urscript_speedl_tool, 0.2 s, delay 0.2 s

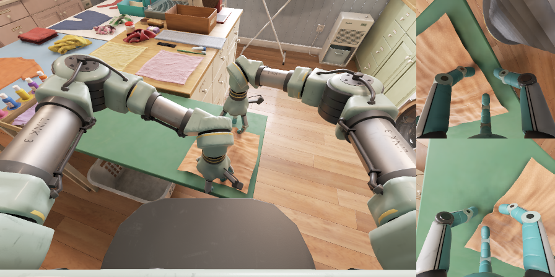R 101 538 491, 0 100 -1, -33 -1 -95, 45, tips 0 -24 146, 30 18 147, -28 16 147. L 16 537 251, 1 100 0, -32 1 -95, 55, tips 0 26 147, 26 -16 148, -43 -25 147. Base. Head 0 52. Camera 553, 0 79 62, 100 0 0

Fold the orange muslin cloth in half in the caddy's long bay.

speedl(in_tool([0.007, 0.007, 0.001, 0.00, 0.00, 0.00]), a=5) # right
rq_move(189) # right
set_thumb([0.000, -0.010, 0.007]) # right
set_index([0.000, 0.001, 0.007]) # right
set_middle([-0.018, 0.009, 0.006]) # right
speedl(in_tool([0.009, -0.007, 0.002, 0.00, 0.00, 0.00]), a=5) # left
rq_move(176) # left
set_thumb([0.000, 0.010, 0.008]) # left
set_index([-0.002, 0.004, 0.007]) # left
set_middle([0.006, 0.004, 0.000]) # left
set_base([0.000, 0.000, 0.00])
set_head([0.00, 0.00])
